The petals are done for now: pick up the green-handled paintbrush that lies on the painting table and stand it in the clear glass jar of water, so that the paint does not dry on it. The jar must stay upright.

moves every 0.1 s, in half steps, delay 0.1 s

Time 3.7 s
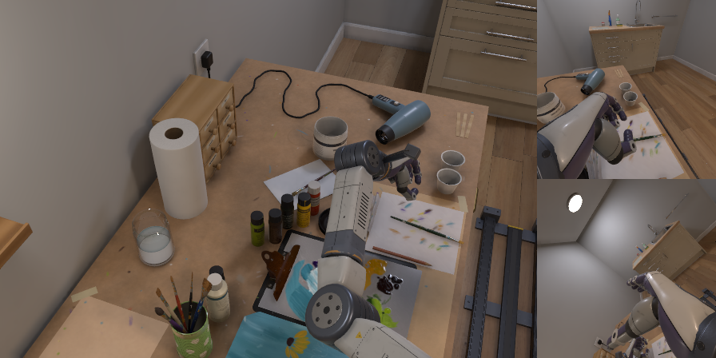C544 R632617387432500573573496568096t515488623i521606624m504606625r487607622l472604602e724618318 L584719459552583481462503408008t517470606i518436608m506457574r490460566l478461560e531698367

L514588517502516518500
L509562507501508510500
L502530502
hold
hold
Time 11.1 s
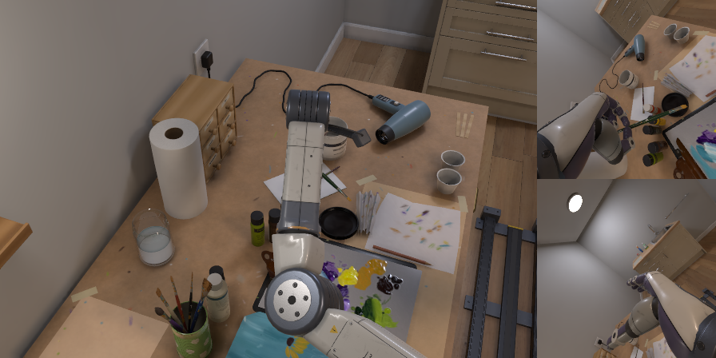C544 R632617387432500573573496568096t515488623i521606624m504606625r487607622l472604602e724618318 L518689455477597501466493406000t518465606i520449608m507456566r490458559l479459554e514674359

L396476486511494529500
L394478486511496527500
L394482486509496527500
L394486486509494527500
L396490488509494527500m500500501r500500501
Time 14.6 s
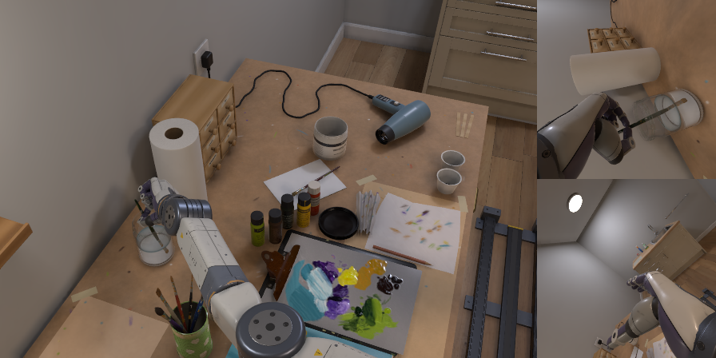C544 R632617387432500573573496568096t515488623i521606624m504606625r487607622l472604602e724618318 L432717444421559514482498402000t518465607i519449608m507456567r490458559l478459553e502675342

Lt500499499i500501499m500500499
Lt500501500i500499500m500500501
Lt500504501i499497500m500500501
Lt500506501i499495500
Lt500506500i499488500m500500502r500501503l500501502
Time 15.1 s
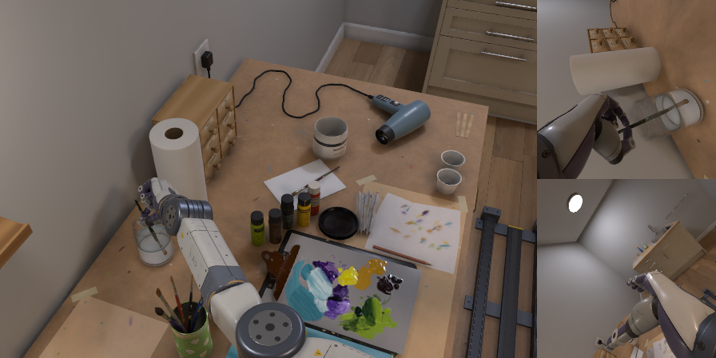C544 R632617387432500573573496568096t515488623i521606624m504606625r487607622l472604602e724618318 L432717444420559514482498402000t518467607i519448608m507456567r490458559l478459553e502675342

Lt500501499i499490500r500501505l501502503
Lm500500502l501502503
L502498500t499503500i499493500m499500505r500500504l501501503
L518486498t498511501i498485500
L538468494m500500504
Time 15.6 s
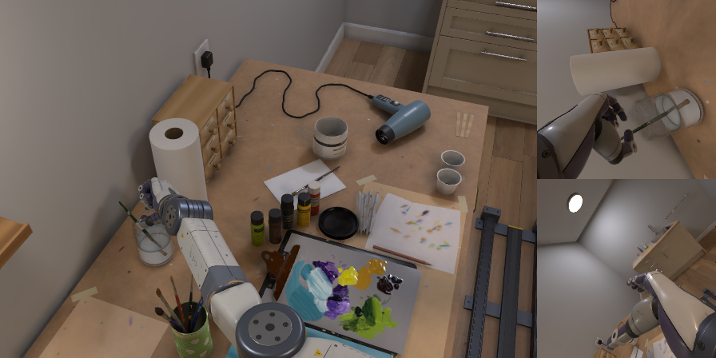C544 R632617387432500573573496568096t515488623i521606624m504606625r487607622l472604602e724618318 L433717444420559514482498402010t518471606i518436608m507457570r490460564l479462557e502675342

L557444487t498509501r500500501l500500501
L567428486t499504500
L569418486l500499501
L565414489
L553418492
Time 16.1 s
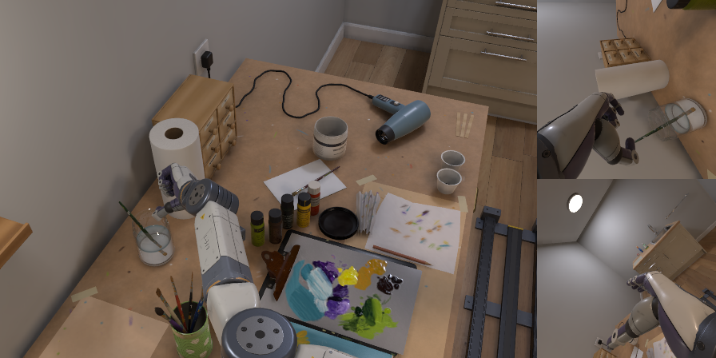C544 R632617387432500573573496568096t515488623i521606624m504606625r487607622l472604602e724618318 L446703442420558514482498402029t515483607i516422608m506457574r490459566l479462559e497663332

L543430493
L526458495
hold
hold
hold
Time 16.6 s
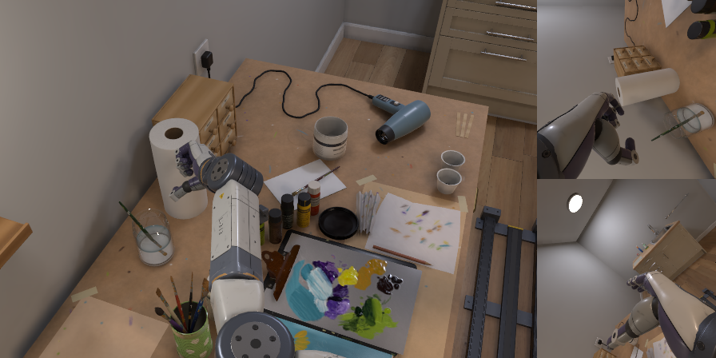C544 R632617387432500573573496568096t515488623i521606624m504606625r487607622l472604602e724618318 L455689440420558514482498402029t515483607i516422608m506457574r490459566l478461559e496658328

L500500500
hold
hold
hold
hold
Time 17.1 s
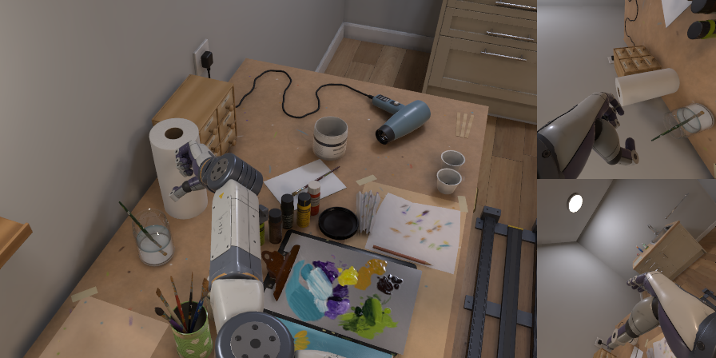C544 R632617387432500573573496568096t515488623i521606624m504606625r487607622l472604602e724618318 L455689440420559514482498402029t515483607i516422608m506457574r490459566l478461559e496658329

hold
hold
hold
hold
hold
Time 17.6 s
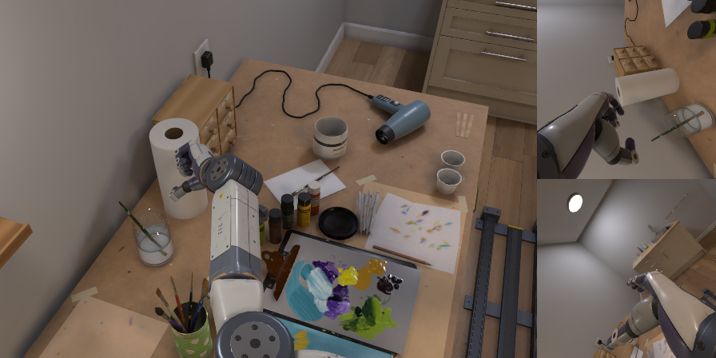C544 R632617387432500573573496568096t515488623i521606624m504606625r487607622l472604602e724618318 L455689440420559514482498402029t515483607i516422608m506457574r490459566l478461559e496658329

done
